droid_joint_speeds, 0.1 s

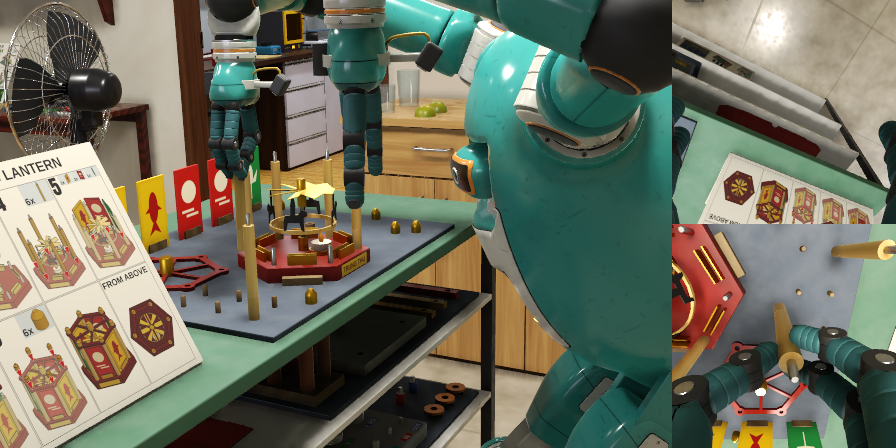R joints 135 48 -86 96 112 -83 9, 486 -13 195, 3 5 -100, 40 92 6, 2, tips 0 -11 144, 12 12 146, -12 5 146. L joints 141 115 -84 129 -60 105 131, 327 354 254, 0 1 -100, 11 99 1, 126, tips 0 75 145, 12 -74 147, -12 -74 147. Torso joints 383. Base. Camera 355 1257 445, 0 -97 -26, -100 1 -4

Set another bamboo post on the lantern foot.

[0.11, 0.46, 0.07, 0.89, 0.09, 0.09, 0.44, 1.00, 0.000, 0.000, 0.000, 0.000, 0.000, 0.000, 0.000, 0.000, 0.000, 0.01, -0.01, 0.01, -0.01, 0.01, 0.01, 0.01, 0.00, 0.000, 0.000, 0.000, 0.000, 0.000, 0.000, 0.000, 0.000, 0.000, -0.004, 0.000, 0.000, 0.00]
